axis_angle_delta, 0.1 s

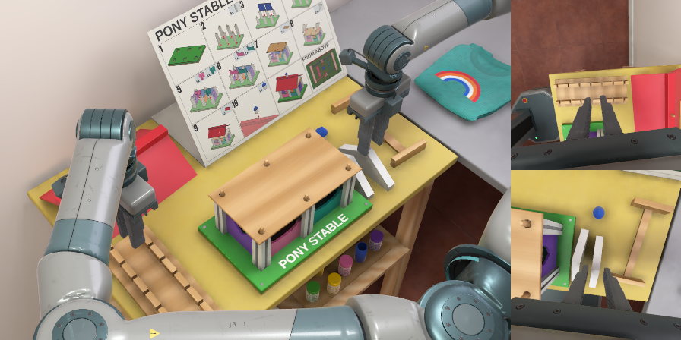R 491 -183 808, 0 0 -100, -6 -100 0, 33. L 599 350 913, 0 0 -100, 100 1 0, 20. Base. Camera -26 666 1908, 45 -44 -78, -70 -71 0

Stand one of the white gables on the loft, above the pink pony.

right position: 0.0 0.0 -2.2
left position: 0.0 0.0 0.0
base: 0.0 0.0 0.0
